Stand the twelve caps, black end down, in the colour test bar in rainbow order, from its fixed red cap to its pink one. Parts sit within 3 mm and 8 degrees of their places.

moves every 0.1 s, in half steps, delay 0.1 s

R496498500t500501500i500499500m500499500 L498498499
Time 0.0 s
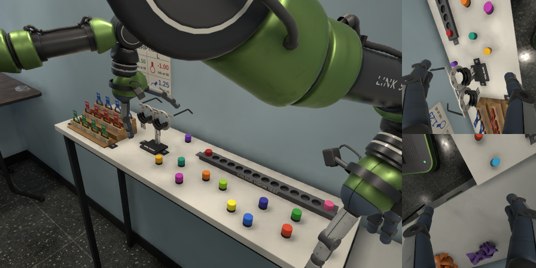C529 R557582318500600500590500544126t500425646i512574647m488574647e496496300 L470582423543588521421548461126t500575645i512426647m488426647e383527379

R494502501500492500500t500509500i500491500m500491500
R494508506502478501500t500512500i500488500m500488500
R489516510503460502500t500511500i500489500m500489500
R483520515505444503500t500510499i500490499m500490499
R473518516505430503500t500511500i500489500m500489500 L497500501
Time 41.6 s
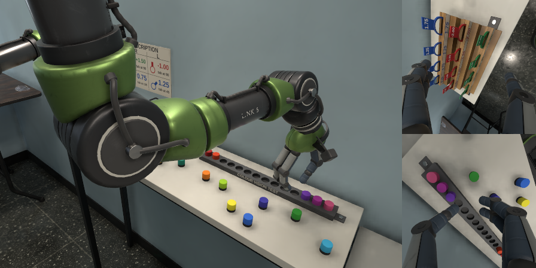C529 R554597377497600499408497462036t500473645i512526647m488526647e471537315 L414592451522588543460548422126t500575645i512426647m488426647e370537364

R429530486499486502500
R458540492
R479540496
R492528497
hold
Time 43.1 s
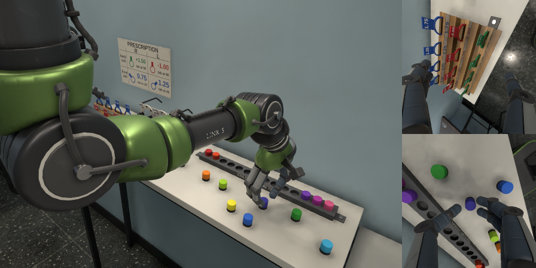C529 R543609374497600499411497455024t500479645i512520647m488520647e466537310 L414592451522588542460548422126t500575645i512426647m488426647e370537364

Rt500504500i500495500m500495500
Rt500504500i500495500m500495500
Rt500504500i500495500m500495500
Rt500499500i500494500m500495500
Rt500503499i500497499m500497499
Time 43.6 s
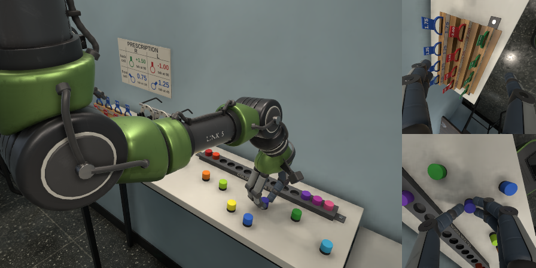C529 R543610375497600499411497455014t500483646i512514647m488514647e466537310 L414592451522588543460548422126t500575645i512426647m488426647e370537364

Rt500508496i500495497m500495497
R498494499t500514494i500493496m500492496
R498482499t500514494i500492496
R506464501t500512496i500491497m500491497
R517446506500502500500t500511496
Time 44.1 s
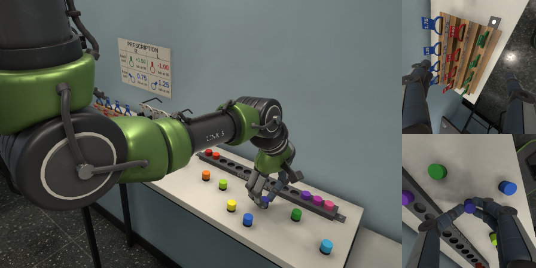C529 R543609375497600499411497455011t500485644i512513646m488513646e466537310 L414592451522588542460548422126t500575645i512426647m488426647e370537364

R540438516500504500500
R567438528500508500500i500490496
R586452535500510500500
R591472539500512500500
R580496534500510500500
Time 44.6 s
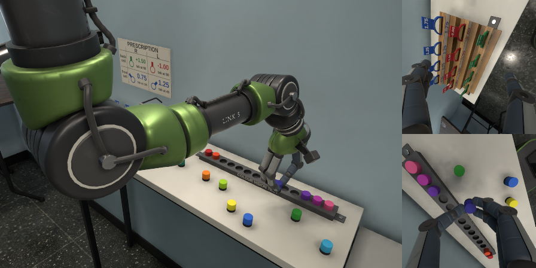C529 R553598379497600499409497459011t500485644i512513646m488513646e475536318 L414592451522588543460548422126t500575645i512426647m488426647e370537364

R561518524500508500500
R538532515
R517536506
R506530501
R500518500
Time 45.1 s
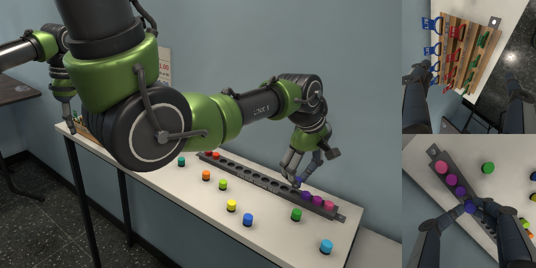C529 R564602383496600499407496463011t500485644i512513646m488513646e482534324 L414592451522588542460548422126t500575645i512426647m488426647e369537364

hold
hold
hold
hold
R497506498
R498512496499500502500
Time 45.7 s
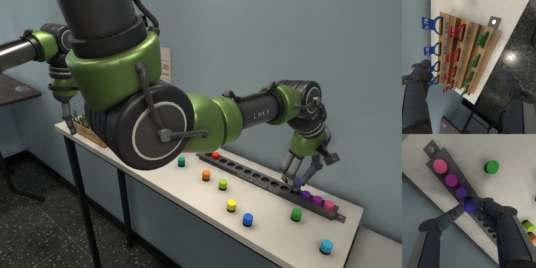C529 R564604384497600499407497463011t500485644i512513646m488513646e483534324 L414592451522588542460548422126t500575645i512426647m488426647e370537364

R498518496
R499518497
R500516500
R498514499
R498510499
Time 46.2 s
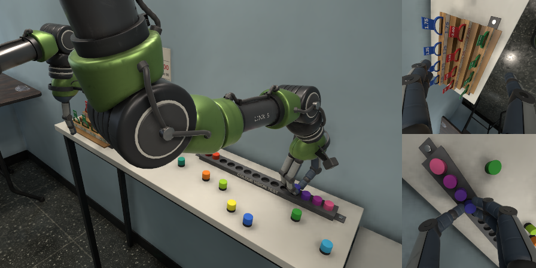C529 R564608383496600498407496463011t500485644i512513646m488513646e484534325 L414592451522588543460548422126t500575645i512426647m488426647e370537364

hold
hold
hold
Rt500507497i500493497m500493497
Rt500503499i500498499m500497499
R498498499500498500500t500499500i500501500m500501500
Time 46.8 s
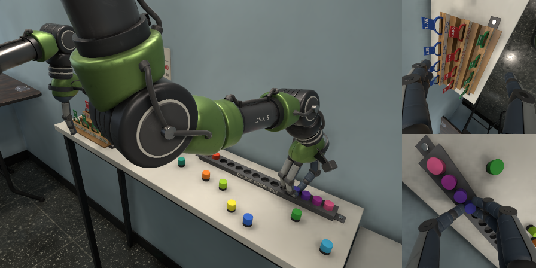C529 R564609384496600498407496463011t500485644i512513646m488513646e484534325 L414592451522588543460548422126t500575645i512426647m488426647e369537364

R498496499t500498500i500502500m500502500
R497484498t500497500i500503500m500504500
R496468495500502500500t500496500i500504500m500504500
R484454488500500500500t500489500i500511500m500511500
R467446477t500492501
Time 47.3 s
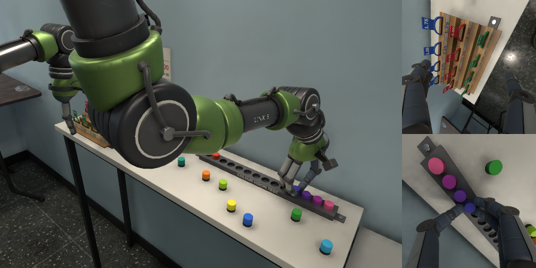C529 R564606383496600498407496463019t500481644i512517646m488517647e483534324 L414592451522588542460548422126t500575645i512426647m488426647e370537364

R438450459500496500500
R417454443500494500500i500503500
R398466429500492500500t500499500
R391474425500492500500
R391488425500492500500
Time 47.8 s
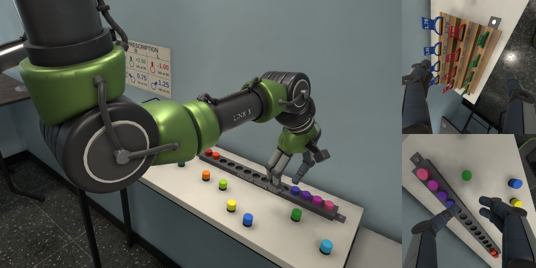C529 R550597374496600498409496460035t500473645i512526647m488526647e467537311 L414592451522588543460548422126t500575645i512426647m488426647e370537364

R399500432500494500500
R417520443500494500500
R438534456
R463542472
R481540486
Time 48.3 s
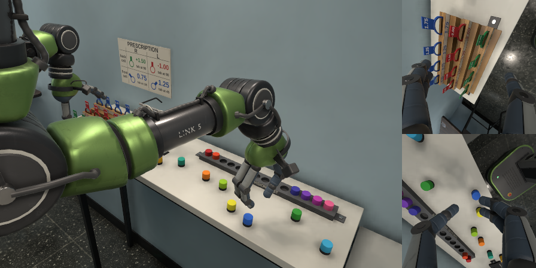C529 R532600362497600498410496456036t500473645i512526647m488526647e452535299 L414592451522588543460548422126t500575645i512426647m488426647e370537364

R493528493
hold
hold
hold
hold
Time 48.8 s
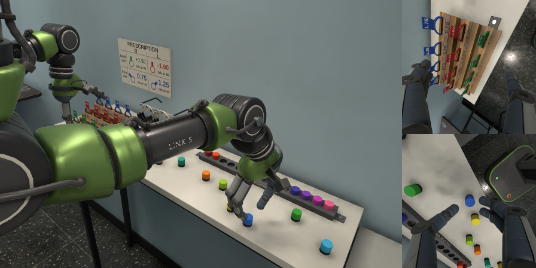C529 R531604361497600498410496456036t500473645i512526647m488526647e452535299 L414592451522588542460548422126t500575645i512426647m488426647e370537364

R498512499t500504500i500496500m500496500
R498524499501498498500i500495500m500495500
R500530500t500504500m500495500
R500528500t500504500i500495500m500495500
R500520500t500504500i500495500m500495500
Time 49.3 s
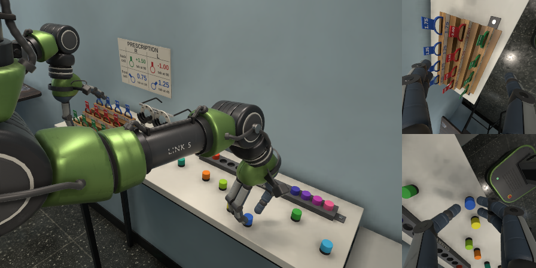C529 R531608361497600498411497455027t500477645i512521646m488521647e452535299 L414592451522588542460548422126t500575645i512426647m488426647e370537364

R499514497t500504500i500495500m500495500
Rt500504500i500495500m500495500
Rt500504500i500495500m500495500
Rt500504500i500495500m500495500
R498500499t500504500i500495500m500495500
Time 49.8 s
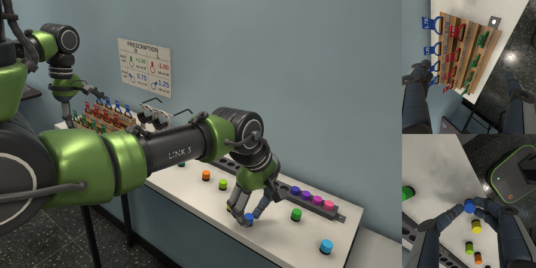C529 R531610361497600499411497455014t500483645i512514647m488514647e453535299 L414592451522588543460548422126t500575645i512426647m488426647e370537364

Rt500499500i500499500m500499500
Rt500504498i500497498m500496498
R498494499t500509496i500493497m500493497
R499482497t500514494i500491496m500491496
R505464503
R517448515t500511496
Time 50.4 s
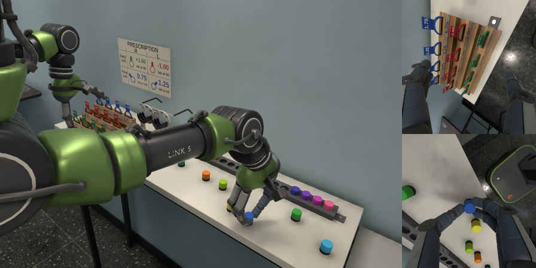C529 R531608361497600499411497455011t500485644i512513646m488513646e452535299 L414592451522588542460548422126t500575645i512426647m488426647e370537364

R535442534
R558442558m500491496
R577452577
R592462591
R593478592
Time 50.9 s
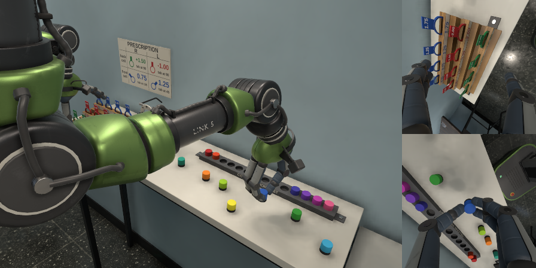C529 R543598372497600498411497455011t500485644i512513646m488513646e464537309 L414592451522588542460548422126t500575645i512426647m488426647e370537364

R589490587
R573508572
R556524554
R535536534
R519540519
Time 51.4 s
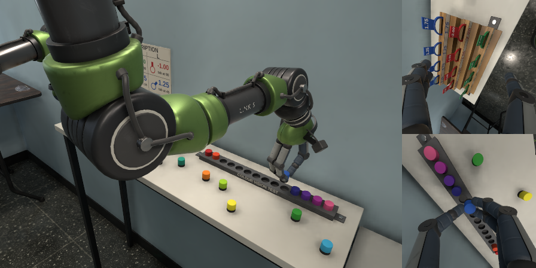C529 R557600387497600498411496455011t500485644i512513646m488513646e479535322 L414592451522588542460548422126t500575645i512426647m488426647e370537364

R507532507
R502520501
hold
hold
hold
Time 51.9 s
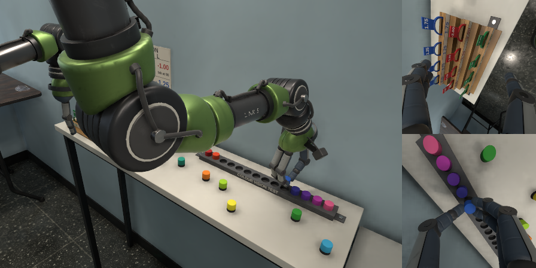C529 R559605388497600498411497455011t500485644i512513646m488513646e481535324 L414592451522588543460548422126t500575645i512426647m488426647e369537364

R498504499
R498512499
R497518498
R498518499
R498516496
R499514497
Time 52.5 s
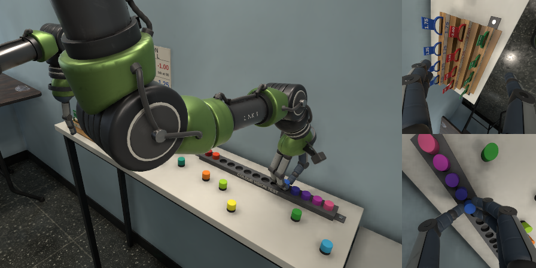C529 R558608388497600498411497455011t500485644i512513646m488513646e481535324 L414592451522588543460548422126t500575645i512426647m488426647e370537364

hold
R498504499
hold
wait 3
R498500499500502500500t500505498i500495498m500495498
Rt500501500i500499500m500499500
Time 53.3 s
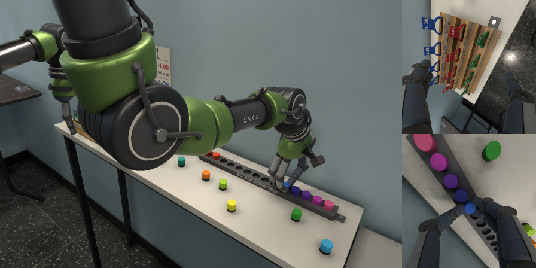C529 R558609388497600499411497455011t500485644i512513646m488513646e481535324 L414592451522588543460548422126t500575645i512426647m488426647e370537364

R498498499500504500500t500498500i500502500m500501500
R499496497t500497500i500503500m500503500
R499482497t500496500i500504500m500504500
R501466491500498500500t500491500i500510500m500510500
R504450474500502500500t500491501i500510500m500510500
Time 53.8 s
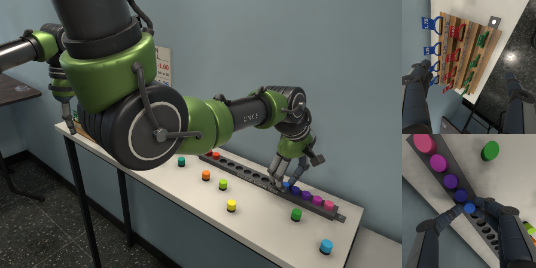C529 R559607387497600498410497456021t500480644i512518646m488518646e481535324 L414592451522588542460548422126t500575645i512426647m488426647e370537364

R509444451500508500500t500494501
R516448418500518500500t500497501
R521456391500524500500
R526466368500530500500
R529476360500532500500
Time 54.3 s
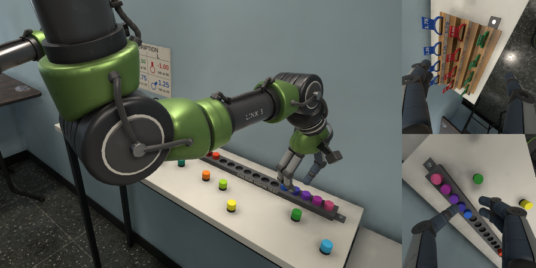C529 R562597372497600499406497467035t500473646i512525646m488525646e476536317 L414592451522588542460548422126t500575645i512426647m488426647e370537364

R529488360500532500500
R526500368499530502500
R521518388497526501500
R517534414497520501500
R508544446498512499500
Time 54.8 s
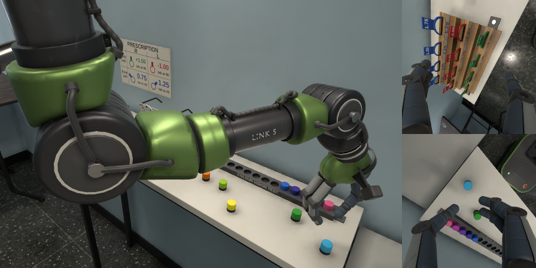C529 R567598347496600500401496486035t500473646i512526646m488525646e472537313 L414592451522588543460548422126t500575645i512426647m488426647e370537364

R504542472
R500530488
hold
hold
hold
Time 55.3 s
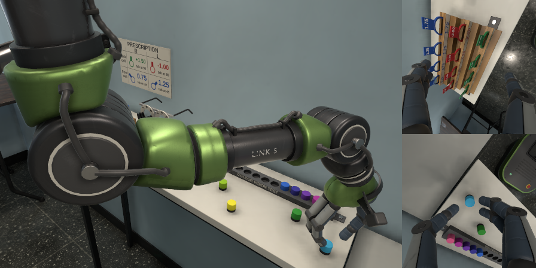C529 R568604343497600500401497489035t500473646i512526646m488525646e472537313 L414592451522588543460548422126t500575645i512426647m488426647e370537364

hold
hold
hold
R497498501
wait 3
R498510499t500504500i500496500m500496500
R498522499t500505500
R498530499t500505500i500496500m500496500
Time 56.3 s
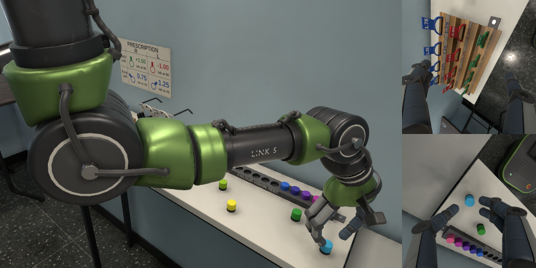C529 R568605344497600500401497489032t500475646i512524646m488524646e472537313 L414592451522588543460548422126t500575645i512426647m488426647e370537364

R499528497t500505500i500496500m500496500
R498522499t500505500i500496500m500496500
Rt500505500i500496500m500496500
R498506499t500505500i500496500m500496500
Rt500505500i500496500m500496500
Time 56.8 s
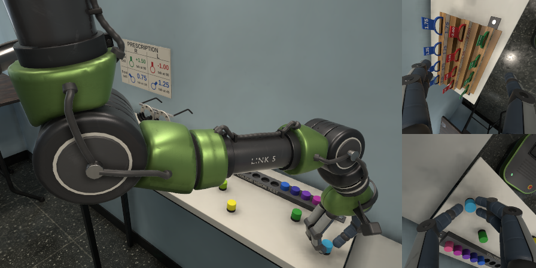C529 R568610344497600500401497489019t500482646i512519646m488518646e472536313 L414592451522588543460548422126t500575645i512426647m488426647e370537364

Rt500505500i500496500m500496500
Rt500503500i500495500m500496500
Rt500502499i500499500m500499500
Rt500506497i500496498m500496498
R498494499t500511495i500493497m500493497
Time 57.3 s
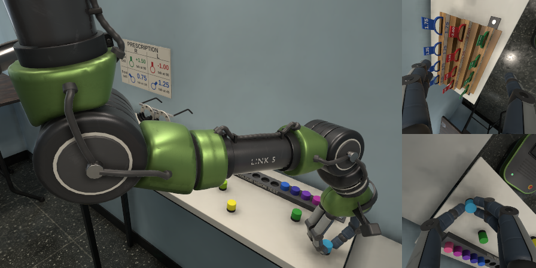C529 R568610344497600500401497489014t500485646i512516647m488516647e473536313 L414592451522588543460548422126t500575645i512426647m488426647e370537364

R497482498t500513494i500490496m500491496
R496464507500498500500
R492450521500494500500m500491497
R484442549500488500500t500511496
R473444580500480500500
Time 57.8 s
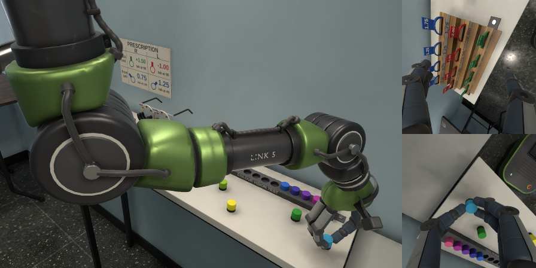C529 R567605345497600500401497487011t500487644i512516646m488515646e471537313 L414592451522588543460548422126t500575645i512426647m488426647e370537364

R467452609500472500500
R462464625502468501500
R461474634502464501500
R457482636502464501500
R459490633500466500500
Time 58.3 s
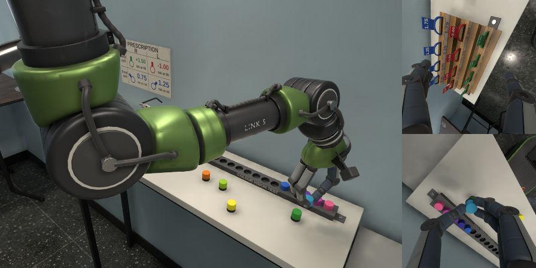C529 R561597368497600499405497468011t500487645i512516646m488515646e474536316 L414592451522588543460548422126t500575645i512426647m488426647e370537364

R461500622500468500500
R467514602502474501500
R472528579502480501500
R481538552502486501500
R489542529
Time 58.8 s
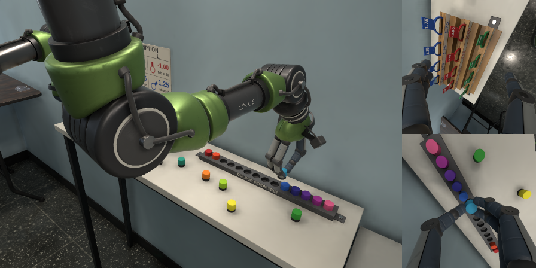C529 R554599390497600498414496450011t500487645i512516646m488515646e479535323 L414592451522588542460548422126t500575645i512426647m488426647e370537364

R495534511
R497522501
hold
hold
hold
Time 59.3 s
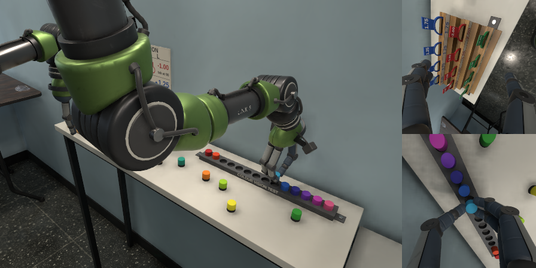C529 R554604392497600498415496448011t500487645i512516646m488515646e480535324 L414592451522588543460548422126t500575645i512426647m488426647e369537364

hold
R501504498
R501512498
R501516498
R498518499
R498516499
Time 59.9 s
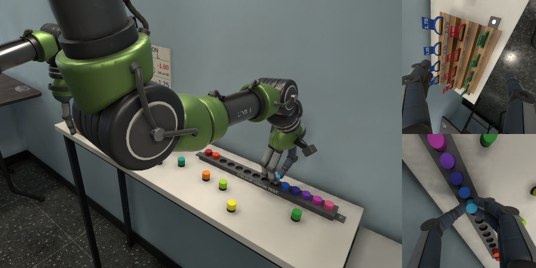C529 R554607392497600498415496448011t500487645i512516646m488515646e480535324 L414592451522588542460548422126t500575645i512426647m488426647e370537364

R498514499
R498508499501500498500
R498504499
hold
hold
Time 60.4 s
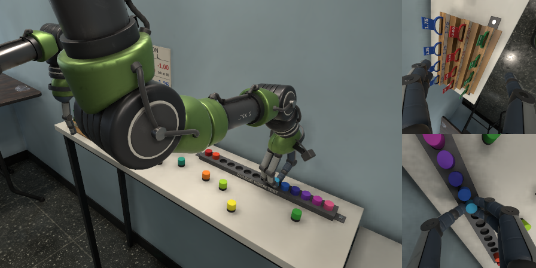C529 R554609392497600498415497448011t500487645i512516646m488515646e480535324 L414592451522588543460548422126t500575645i512426647m488426647e370537364

Rt500507497i500492497m500492497
R498500499500498500500t500502499i500497499m500497499
Rt500499500i500501500m500501500
R498496499t500498500i500502500m500502500
R498480499t500497500i500503500m500504500
R494462501t500496500i500504500m500504500
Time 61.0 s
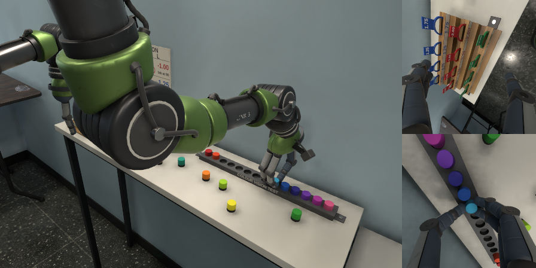C529 R554609392497600498415497447015t500485645i512517647m488517646e480535324 L414592451522588542460548422126t500575645i512426647m488426647e370537364

R480444506500498500500t500488500i500511500m500511500
R458436514500492500500i500507500m500507500
R425442526500484500500
R398450538500476500500
R375464544500470500500
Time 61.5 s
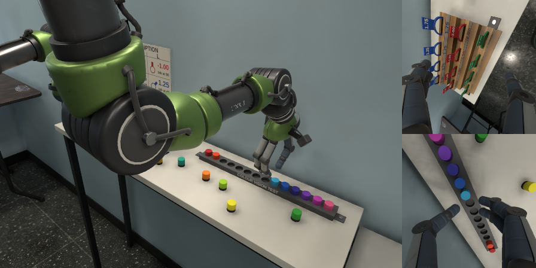C529 R546598395498600498418497443035t500474645i512526647m488526646e475536321 L414592451522588543460548422126t500575645i512426647m488426647e370537364

R365474550499468502500
R359482551499468502500
R361486552499466502500
R359490551502466501500
R360494549502466501500
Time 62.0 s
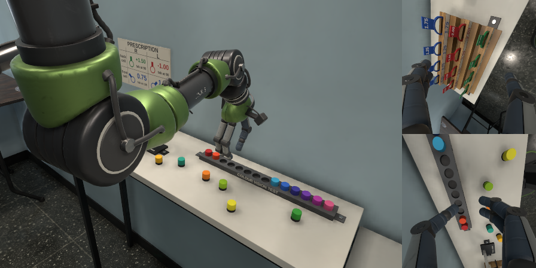C529 R520594406498600497433497426035t500473645i512526647m488526646e469536317 L414592451522588543460548422126t500575645i512426647m488426647e370537364

R366504548502468501500
R375514544501470503500
R399534536501476503500
R426548527501482503500
R457554513
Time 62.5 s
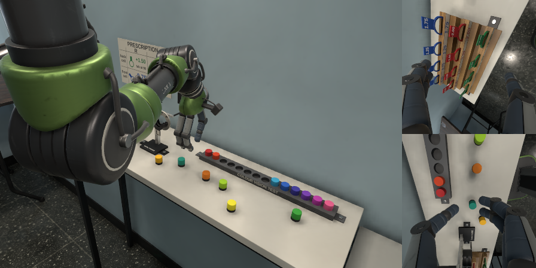C529 R495596415499600497449497414035t500473645i512526647m488526646e468536318 L414592451522588542460548422126t500575645i512426647m488426647e370537364

R480548506
R493532500
hold
hold
hold
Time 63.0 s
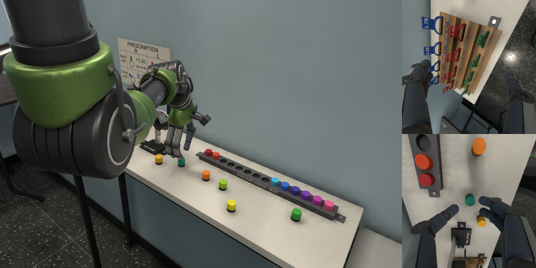C529 R491604416498600497452496412035t500473645i512526647m488526646e468536318 L414592451522588542460548422126t500575645i512426647m488426647e370537364

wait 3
R501498498
hold
hold
R502512497t500504500i500495500m500496500
R502524497500498500500
R500530496i500495500m500496500
R499528497t500504501i500495500m500496500
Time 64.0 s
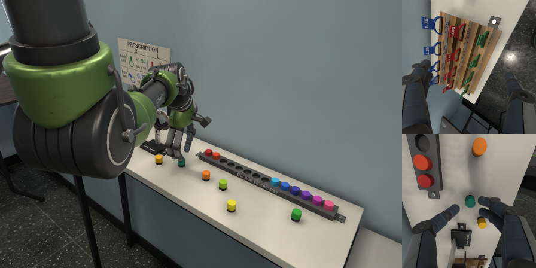C529 R491606416498600497452496412029t500476645i512522647m488523646e468536319 L414592451522588542460548422126t500575645i512426647m488426647e370537364

R499520497i500495500m500496500
R499514497t500504500i500495500m500496500
Rt500505500i500495500m500496500
Rt500505500i500495500m500496500
Rt500505500i500495500m500496500
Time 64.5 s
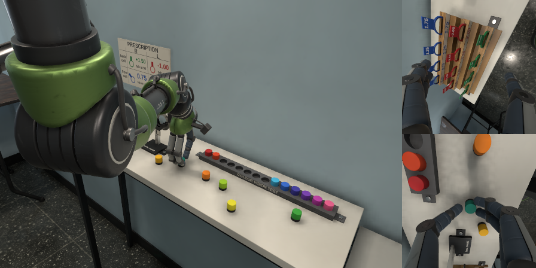C529 R491610416498600497453496412018t500482645i512516647m488518646e468536319 L414592451522588542460548422126t500575645i512426647m488426647e370537364

Rt500505500i500495500m500496500
Rt500501500i500499500m500501500
Rt500505498i500496498m500497499
R500492500t500510495i500493496m500493497
R501480498t500513494i500490496m500490496
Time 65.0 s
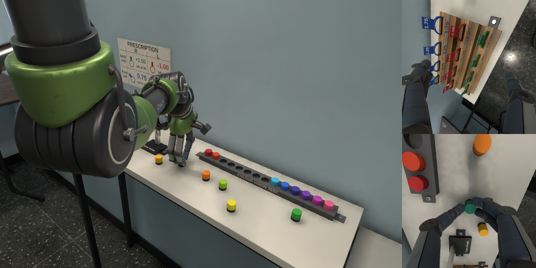C529 R491610416498600497453496412012t500485645i512513646m488516646e468536319 L414592451522588542460548422126t500575645i512426647m488426647e370537364

R508460495500502500500
R520442491500506500500m500490497
R544434483500512500500
R574438473500520500500
R602448462500528500500i500490496m500490496
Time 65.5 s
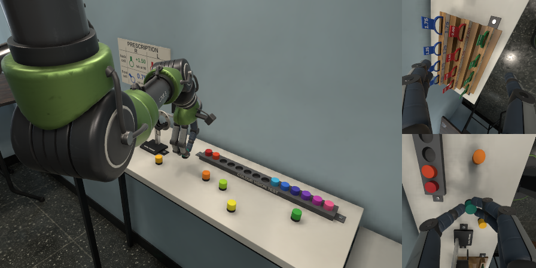C529 R497600414498600497448497415011t500486644i512512646m488516646e468536317 L414592451522588542460548422126t500575645i512426647m488426647e370537364

R620462455498532499500
R630472452498534499500
R634480452498536499500
R635484450500536500500
R635490450501536498500
